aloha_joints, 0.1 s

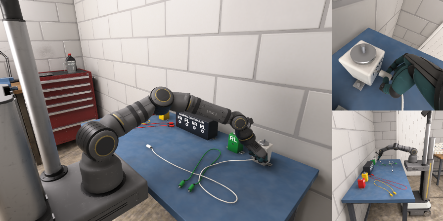R joints -4 68 -51 63 46 39 63, 631 -262 35, 43 23 -87, -4 -96 -27, 3, tips 13 28 89, 15 49 91, 6 38 53. Torso joints 512. Base. Camera -120 -555 526, 60 72 -34, 76 -65 -2
[-0.063, 1.190, -0.897, 1.102, 0.796, 0.682, 1.092, 0.04, 0.013, 0.028, 0.089, 0.015, 0.049, 0.091, 0.006, 0.038, 0.053, 0.512, 0.000, 0.000, 0.000]

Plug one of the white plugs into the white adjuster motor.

[-0.063, 1.217, -0.919, 1.057, 0.785, 0.717, 1.152, 0.00, 0.017, 0.040, 0.084, 0.018, 0.037, 0.083, 0.006, 0.037, 0.054, 0.512, 0.000, 0.000, 0.000]
